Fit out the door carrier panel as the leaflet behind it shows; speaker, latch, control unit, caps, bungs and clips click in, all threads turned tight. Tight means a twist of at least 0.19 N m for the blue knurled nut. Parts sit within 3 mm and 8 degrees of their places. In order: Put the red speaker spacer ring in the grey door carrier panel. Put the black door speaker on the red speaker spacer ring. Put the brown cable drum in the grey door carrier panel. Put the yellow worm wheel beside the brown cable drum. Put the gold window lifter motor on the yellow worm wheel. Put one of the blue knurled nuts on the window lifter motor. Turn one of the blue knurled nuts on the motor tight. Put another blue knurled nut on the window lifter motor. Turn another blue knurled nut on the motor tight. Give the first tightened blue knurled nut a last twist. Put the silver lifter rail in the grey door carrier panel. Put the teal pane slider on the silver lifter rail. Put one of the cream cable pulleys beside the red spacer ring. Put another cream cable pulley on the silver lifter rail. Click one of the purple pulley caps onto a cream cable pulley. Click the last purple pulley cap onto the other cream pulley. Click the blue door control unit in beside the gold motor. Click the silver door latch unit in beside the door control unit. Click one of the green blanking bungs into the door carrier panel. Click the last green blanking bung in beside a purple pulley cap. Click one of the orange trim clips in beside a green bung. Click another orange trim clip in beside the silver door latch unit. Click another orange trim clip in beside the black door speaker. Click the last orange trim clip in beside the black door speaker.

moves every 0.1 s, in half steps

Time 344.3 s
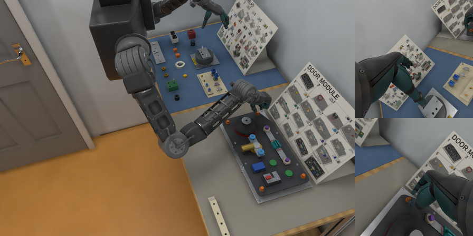C550 R572751469503600502590497544008t516531623i516563625m507545564r490543556e478720403 L530710575500600499400500509096t515512623i521394624m504394625r487393622e444713620

R500436500i499502500m500499506
R500440500t499497501i499502500m500499504r500499505
R500450500t500498501m500499507r500499505
R500472500r500499505
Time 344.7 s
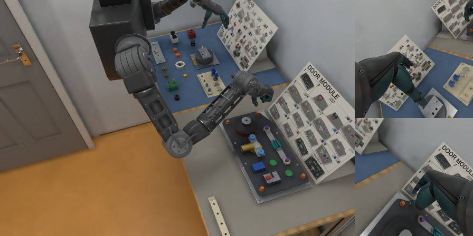C550 R572740469503600501590497544012t515528624i515566625m507544571r490541563e482718402 L530710575500600499400500509096t515512623i521394624m504394625r487393622e444713620

R500490500m499500505r500499504
hold
hold
R484484495t500494500i500506500
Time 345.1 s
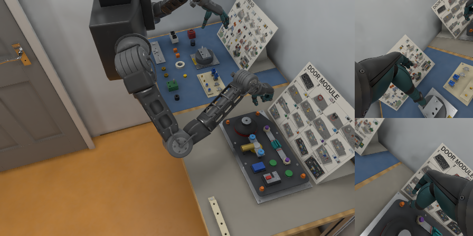C550 R572740469503600501590497544012t515528624i515566625m506544574r490540566e482718402 L530710575500600499400500509096t515512623i521394624m504394625r487393622e444713620

R465464490t500491500i500509500
R447446485
R441440481
R447448485
